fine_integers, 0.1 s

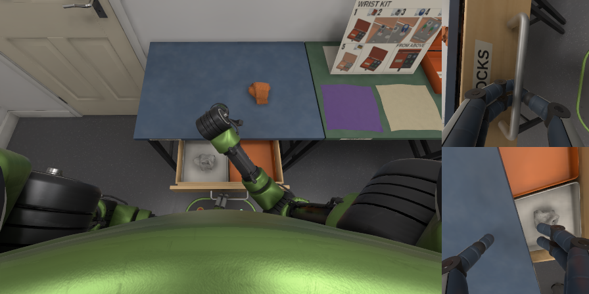R 431 9 207, 9 0 -100, -98 19 -9, 64, tips 0 -41 145, 12 40 146, -12 40 146. L 189 -16 26, 79 -26 -55, -57 -1 -82, 0, tips 0 5 143, 12 -2 143, -12 2 142. Base. Head 0 69. Camera 88 1 895, 36 0 -93, 0 -100 0
43076,859,20724,-19489,23673,-887,6408,0,-4121,14533,1151,4004,14611,-1152,3990,14632,18933,-1612,2639,-15878,18102,-11149,0,0,506,14270,1152,-194,14281,-1152,191,14198,0,0,0,-5,11992

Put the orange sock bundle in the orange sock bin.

48852,-3879,21168,-19294,23019,-1610,6438,0,-4065,14517,1151,4036,14614,-1152,4023,14635,18861,-1527,3010,-15876,18147,-11085,0,0,-2162,12528,1152,1249,13418,-1151,1599,13332,-15,-3,0,1,11990
